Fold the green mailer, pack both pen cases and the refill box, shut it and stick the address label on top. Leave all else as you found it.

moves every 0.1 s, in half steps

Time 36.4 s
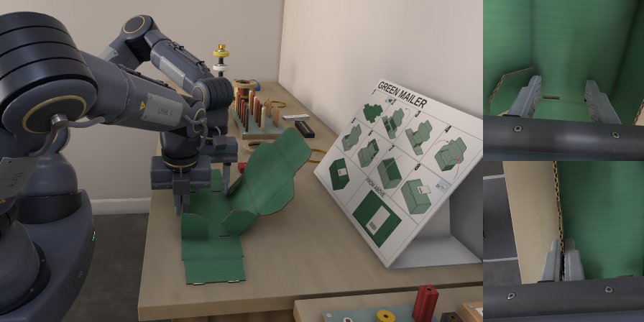C523 R478603430496597525599500516003e457518346 L492606459500600500401500484053e442526516

L483478502500500500460
L475446509
L469420514
L448432525e433462519
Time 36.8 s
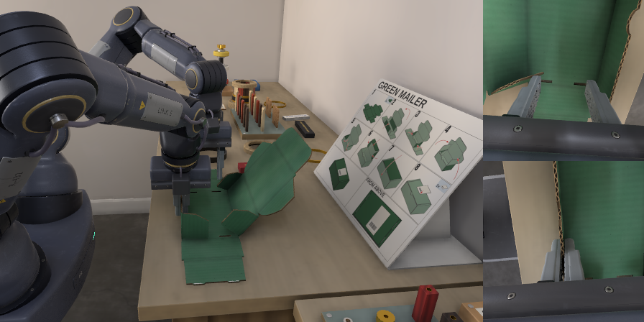C523 R478603430496597525599500516003e457518346 L487595461500600500401500484054e434520517

L424462537e416464527
L412484546
L413506544500500500460
L436544531
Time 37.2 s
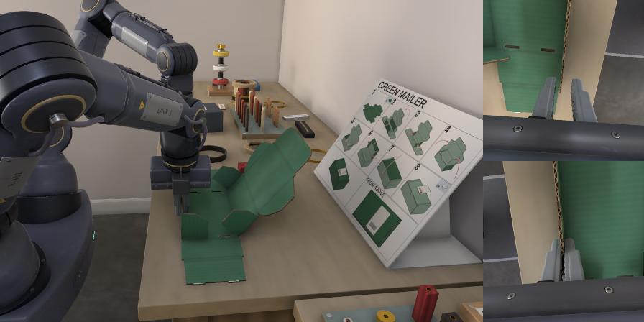C523 R478603430496597525599500516003e457518346 L472590469501600500401501484018e413511521

L471570515
L508552509
L536518505
L546500500
